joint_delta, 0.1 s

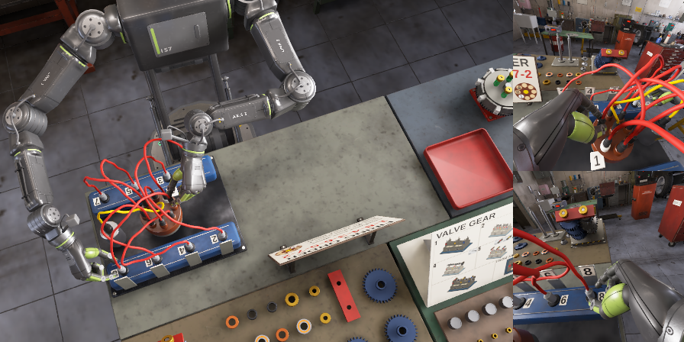R joints 58 56 -57 66 101 -41 22, 639 -350 100, 15 68 -72, 97 -26 -4, 12, tips 16 29 124, 15 66 125, 6 45 71, -10 41 62, -22 40 57. L joints 76 13 -81 101 31 -67 118, 518 -142 178, 13 -67 -73, -98 -19 1, 2, tips 15 -35 124, 16 -60 126, 7 -45 63, -10 -43 56, -22 -41 51. Torso joints 451. Base. Camera 1036 -58 1458, -38 12 -92, 29 96 0

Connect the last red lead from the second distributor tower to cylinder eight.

R559534475519514460520500t500500500i500500500m500500502r500500502l500500501 L501500501501502499500498t501488496i502511496m500500500r500501500l501500500 T499 B500500500
